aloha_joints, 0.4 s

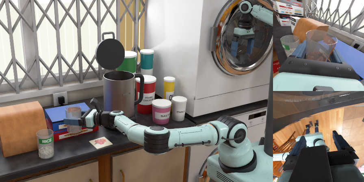R joints -73 1 -44 75 -21 108 22, 289 -173 385, 0 0 -100, 0 -100 0, 94. L joints 89 65 87 94 5 -50 96, 460 669 137, 69 72 -10, 72 -69 0, 73. Torso joints 326. Camera -897 1090 813, 81 -46 -36, -48 -88 2
[1.562, 1.132, 1.518, 1.638, 0.086, -0.871, 1.681, 0.78, -1.278, 0.017, -0.776, 1.306, -0.361, 1.889, 0.383, 1.00, 0.326]

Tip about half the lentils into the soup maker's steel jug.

[1.560, 1.132, 1.518, 1.634, 0.088, -0.871, 1.676, 0.64, -1.271, 0.020, -0.774, 1.302, -0.357, 1.890, 0.377, 1.00, 0.325]
